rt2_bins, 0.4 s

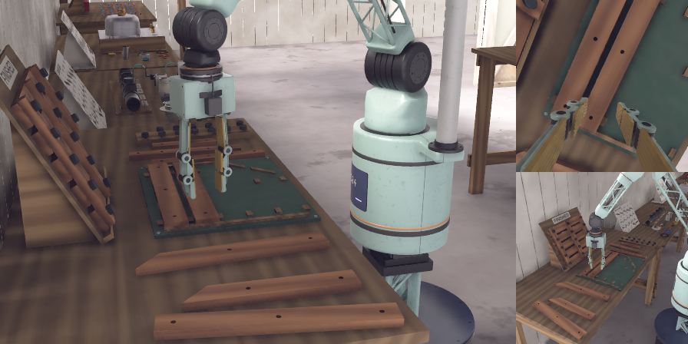R 636 348 79, 0 -1 -100, -95 -30 0, 62. Base. Camera 857 1799 613, -22 -92 -33, -97 23 -1

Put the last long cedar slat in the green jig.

0 123 206 128 128 129 174 166 128 128 128
